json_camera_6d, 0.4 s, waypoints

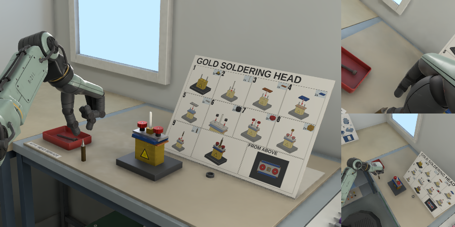R -233 35 1140, -1 94 35, 64 -27 72, 12, tips 20 35 149, 21 78 150, 8 52 89, -13 48 80. Camera 1360, 4 -95 -32
{"arm": {"position": [-0.233, 0.035, 1.140], "rotation": [-0.768, -0.228, 0.598, 0.640, -0.266, 0.721], "gripper": 0.012, "thumb": [0.020, 0.035, 0.149], "index": [0.021, 0.078, 0.150], "middle": [0.008, 0.052, 0.089], "ring": [-0.013, 0.048, 0.080]}}

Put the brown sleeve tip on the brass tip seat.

{"arm": {"position": [-0.235, 0.075, 1.152], "rotation": [-0.769, -0.228, 0.598, 0.640, -0.266, 0.721], "gripper": 0.010, "thumb": [0.020, 0.038, 0.149], "index": [0.021, 0.078, 0.150], "middle": [0.008, 0.053, 0.089], "ring": [-0.013, 0.048, 0.080]}}
